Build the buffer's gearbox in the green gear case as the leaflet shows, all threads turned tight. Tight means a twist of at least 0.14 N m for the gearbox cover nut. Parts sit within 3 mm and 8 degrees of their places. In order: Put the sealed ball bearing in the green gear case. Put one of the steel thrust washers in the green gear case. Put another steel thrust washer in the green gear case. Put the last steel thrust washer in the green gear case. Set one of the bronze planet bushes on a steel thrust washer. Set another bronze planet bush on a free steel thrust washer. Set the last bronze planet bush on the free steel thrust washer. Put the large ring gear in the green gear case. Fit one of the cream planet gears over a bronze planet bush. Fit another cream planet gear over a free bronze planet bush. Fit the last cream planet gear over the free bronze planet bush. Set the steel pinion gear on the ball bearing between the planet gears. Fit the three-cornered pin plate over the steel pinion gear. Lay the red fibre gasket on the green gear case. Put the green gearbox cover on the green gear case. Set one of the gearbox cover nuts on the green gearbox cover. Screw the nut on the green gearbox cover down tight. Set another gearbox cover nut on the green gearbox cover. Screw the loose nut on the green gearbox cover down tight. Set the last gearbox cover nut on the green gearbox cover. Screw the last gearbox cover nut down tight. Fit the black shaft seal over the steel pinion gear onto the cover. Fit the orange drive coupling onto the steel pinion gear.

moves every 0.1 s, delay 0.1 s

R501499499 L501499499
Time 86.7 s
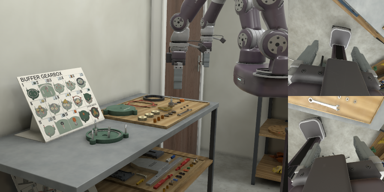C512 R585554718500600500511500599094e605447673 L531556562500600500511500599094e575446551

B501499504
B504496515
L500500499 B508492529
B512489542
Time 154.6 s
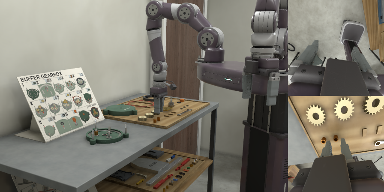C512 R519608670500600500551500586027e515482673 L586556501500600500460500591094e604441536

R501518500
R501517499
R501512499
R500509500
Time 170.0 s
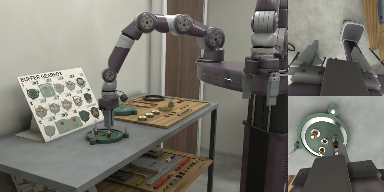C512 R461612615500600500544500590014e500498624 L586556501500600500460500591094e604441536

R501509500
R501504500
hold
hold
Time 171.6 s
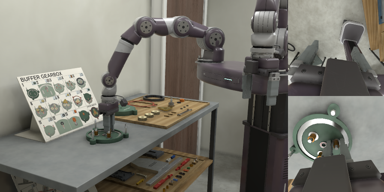C512 R461616614500600500544500590023e499502624 L586556501500600500460500591094e604441536

hold
R501495501
R501481501
R502469504500499500500
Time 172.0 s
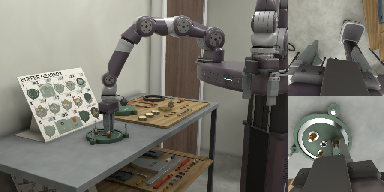C512 R461613615500600500544500590022e500498624 L586556501500600500460500591094e604441536

R505469516500498500500
R509475529500497500500
R513486541500496500500
R514495549500495499504
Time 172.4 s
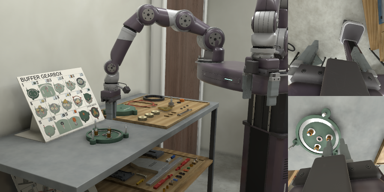C512 R464603626499600499540501592022e502487632 L586556501500600501460500591094e604441536

R515500552501495499500
R515501552501496500500
R516501551500496500500
R515500551500496500500
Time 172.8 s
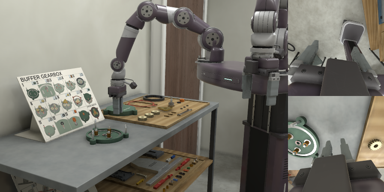C512 R470603649499600499533501594026e503484647 L586556501500600500460500591094e604442536

R515501550501496500500
R516502551501495500500
R515501551501495499500
R515501552501496499500
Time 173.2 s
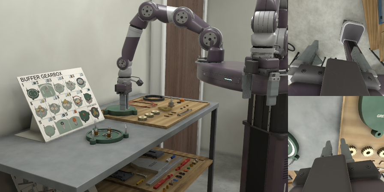C512 R477604671500600499527501596026e506484663 L586556501500600500460500591094e604442536

R516501551501496500500
R516501552501496500500
R515501552501496500500
R515501552501496500500
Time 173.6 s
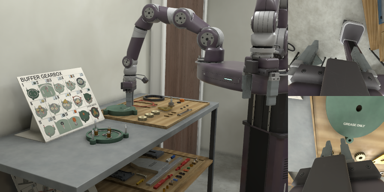C512 R483605694500600499521501598026e512486678 L586556502500600500460500591094e604442536

R515501552501495500500
R515501551501495500500
R515501551501496500500
R515501551501496500500
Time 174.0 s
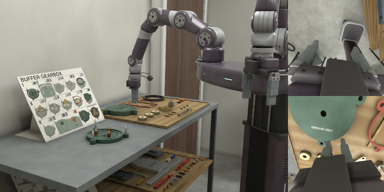C512 R488605714500600499515501599026e517489688 L586556502500600500460500591094e604442536

R515501551501496500500
R515501551501496500500
R515502550501496500500
R515504548501495500500
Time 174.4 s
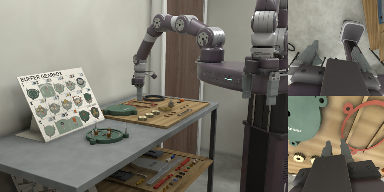C512 R495606736500600499509501600026e525496699 L586556502500600500460500591094e604442536

R512505540501495500500
R509505528501496500500
R505503514
hold
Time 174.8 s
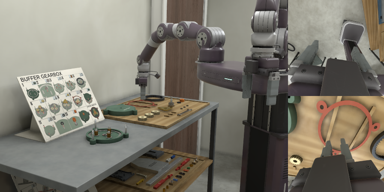C512 R500608752500600499502501600026e531508707 L586556502500600500460500591094e604442536

hold
hold
hold
hold
B496497500
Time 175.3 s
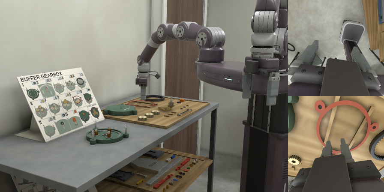C512 R499608752500600500502500600026e531508707 L586556502500600500460500591094e604442536

B487491501
B474483502
B463475502
B457470502
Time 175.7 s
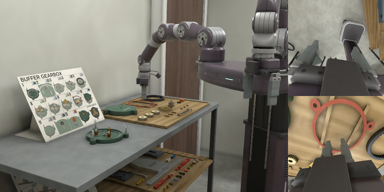C512 R502608756501600501502499600026e534508713 L589557506501600501459499591094e608441542

B455469502
B458471502
B464475502
B475482502
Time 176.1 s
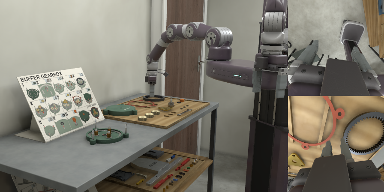C512 R515609778500600500501500600026e546508732 L603556528500600500459500591094e620442562

B487491501
hold
hold
hold
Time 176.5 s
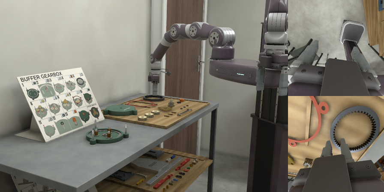C512 R518608784500600500501500600026e549507739 L608556535500600500458500591094e625442569

hold
hold
hold
hold
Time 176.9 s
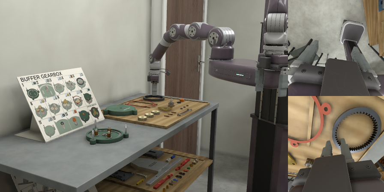C512 R518609783500600500501500600026e550508739 L607556534500600500458500591094e625442569

R500498498
hold
hold
R500506498
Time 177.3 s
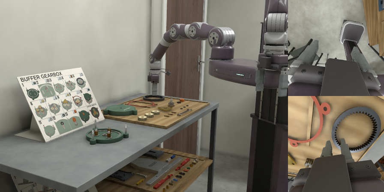C512 R518608783500600500501500600026e550508739 L607556534500600500458500591094e625442569

R498515496
R497517496
R499513497
R501509498
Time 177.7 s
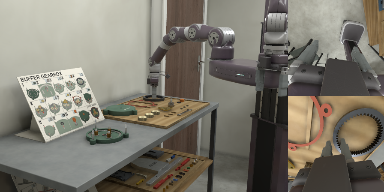C512 R517614783500600500501500600026e549513739 L607556535500600500458500591094e625442569

R501506499
R501503500
R501501500
hold
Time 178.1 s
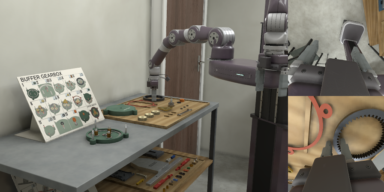C512 R517617782500600500501500600026e549516739 L607556534500600500458500591094e625442569

hold
R500498499500500500474
hold
hold
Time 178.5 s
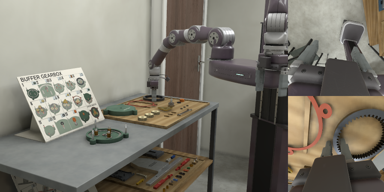C512 R517617782500600500501500600017e549516739 L607556534500600500458500591094e625442569

hold
hold
R501494499
R501488499
R500480501
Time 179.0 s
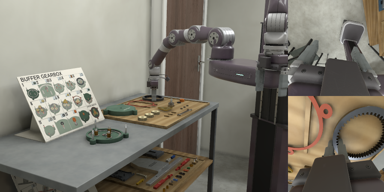C512 R517617782500600499501501600015e549515739 L607556535500600500458500591094e625442569

R500477501
R501482500
hold
hold
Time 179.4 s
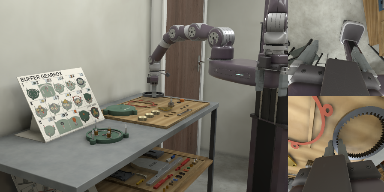C512 R517610782500600499501501600015e549509739 L607556534500600500458500591094e625442569

hold
B501501500
R500497500502500500500 B507505500
B519513500
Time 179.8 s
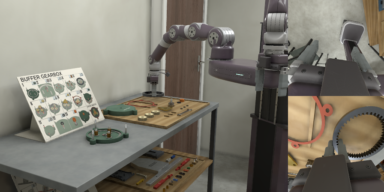C512 R517610782500600499501501600015e548509737 L607556534500600500459500591094e624442568

B530521500
R497495494 B539527500
B545530501
R500497499502500500500 B548532501
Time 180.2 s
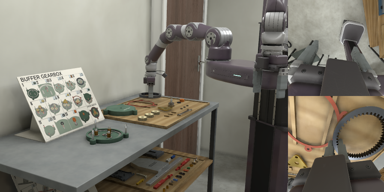C512 R510610770500600499501501600015e541509726 L600556522500600500458500591094e617442556

B546532500
B540528500
B532521500
B521514500
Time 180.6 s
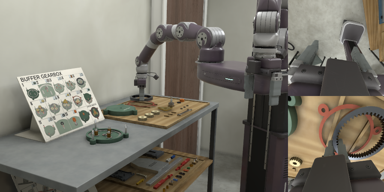C512 R496610748501600500501500600015e528509705 L587557500501600501458500591094e605442536

B509506500
hold
hold
hold
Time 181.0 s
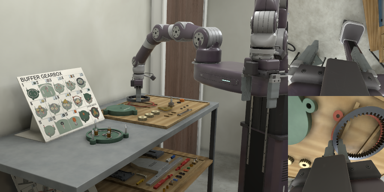C512 R493610743500600500501500600015e525509699 L584556495500600501458500591094e601441531

hold
hold
hold
hold
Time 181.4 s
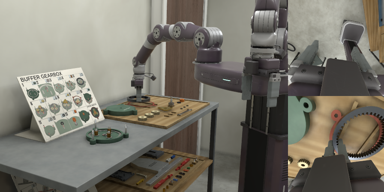C512 R493610743500600500501500600015e525509699 L584556495500600500458500591094e601442530

hold
hold
R498494485
R494491469
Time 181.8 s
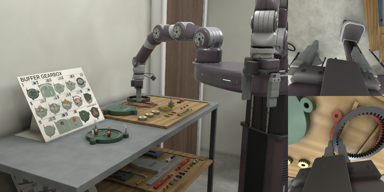C512 R493610743500600500501500600015e524507698 L584556496500600500458500591094e601442530

R491491457502499500500
R490492450
R490493448500499500500
R489494448500499500500
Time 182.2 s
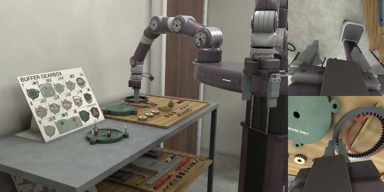C512 R489608726500600501500499600015e520497692 L584556495500600500458500591094e601442530

R489495447
R490494448
R490494446500499500500
R489494446
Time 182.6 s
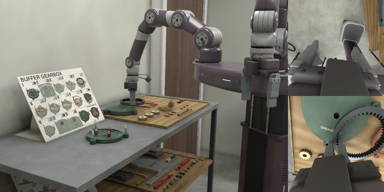C512 R484606703500600501500499600015e513489680 L583556495500600500458500591094e601442530

R489494448501499500500
R489494447
R489494448
R490495448500499500500
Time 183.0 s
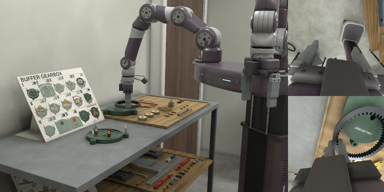C512 R478605677500600501498499600015e505484662 L583556495500600500458500591094e601442530

R490494447
R490494448501499501500
R489494447
R489494447501499500500
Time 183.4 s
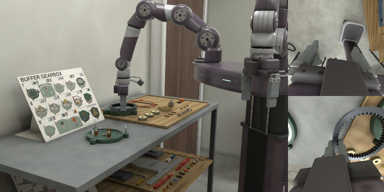C512 R473603653500600501497499600015e502482645 L583556495500600500458500591094e601442530

R489494448
R490495449
R489495447500499501500
R488494448501498501500
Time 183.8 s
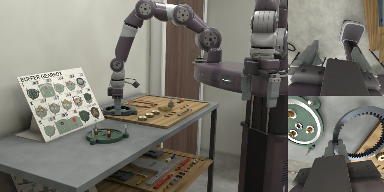C512 R469602633500600501497499600015e501483633 L583556495500600500458500591094e601441530

R489494447
R489495447
R488495448
R489497450
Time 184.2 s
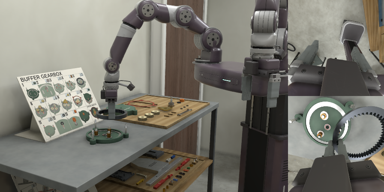C512 R463600609500600502495498600015e501485618 L584556495500600500458500591094e601441530

R491499458500498501500
R494501470
R498501485
R499499496
